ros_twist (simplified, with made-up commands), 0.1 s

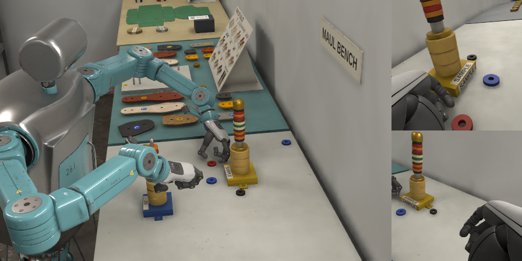R 476 -78 144, -23 45 -86, 89 46 1, 32, tips 16 14 108, 16 79 108, 6 43 74. L 481 309 10, -19 -46 -87, -92 40 -2, 28, tips 16 -17 107, 16 -76 108, 7 -43 74. Base. Camera 844 -1277 902, -23 87 -43, 97 23 -5

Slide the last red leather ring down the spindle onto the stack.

right_twist: {linear: {x: 0.116, y: 0.178, z: -0.090}, angular: {x: 0.00, y: 0.00, z: 0.00}}
right_gripper: {position: 0.032}
right_thumb: {thumb_x: 0.000, thumb_y: 0.000, thumb_z: 0.000}
right_index: {index_x: 0.000, index_y: 0.000, index_z: 0.000}
right_middle: {middle_x: 0.000, middle_y: 0.000, middle_z: 0.000}
left_twist: {linear: {x: -0.015, y: -0.020, z: -0.044}, angular: {x: -0.08, y: -0.01, z: 0.08}}
left_gripper: {position: 0.023}
left_thumb: {thumb_x: 0.002, thumb_y: -0.013, thumb_z: -0.007}
left_index: {index_x: 0.003, index_y: 0.025, index_z: -0.007}
left_middle: {middle_x: 0.000, middle_y: 0.000, middle_z: 0.000}
cmd_vel: {linear: {x: 0.000, y: 0.000}, angular: {z: 0.00}}
